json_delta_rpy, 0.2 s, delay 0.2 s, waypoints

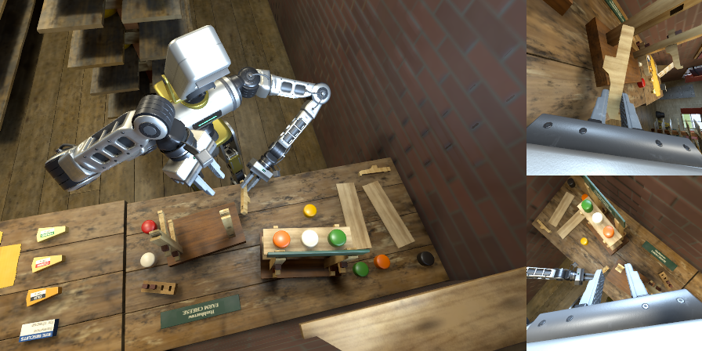R 412 -138 562, 39 20 -90, 46 -89 1, 38. L 298 24 95, 13 -89 -43, -55 -43 72, 21. Base. Camera 667 -215 1119, -32 29 -90, 61 79 4

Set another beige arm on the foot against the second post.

{"right": {"position": {"x": 0.1, "y": -0.1, "z": 0.2}}, "left": {"position": {"x": -28.7, "y": -53.7, "z": 10.0}, "rotation": {"roll": -23.9, "pitch": 26.3, "yaw": 3.3}, "grip": 0.00}, "base": {"forward": -0.2, "left": 0.0, "turn_left": 0.0}}
